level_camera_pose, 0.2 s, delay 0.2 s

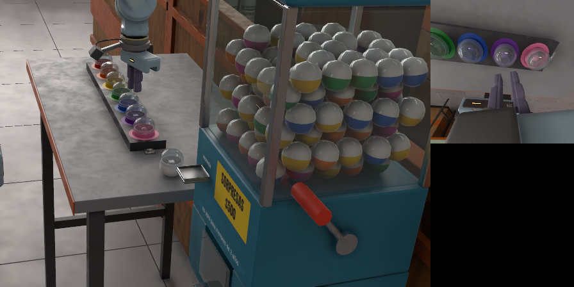R -145 590 1516, 0 100 0, 64 0 -77, 13. Base. Camera 703, 3 43 90, 100 -8 0
R464648629500600500564500423013 B500500500

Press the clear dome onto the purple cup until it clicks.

R450632623500600500564500423062
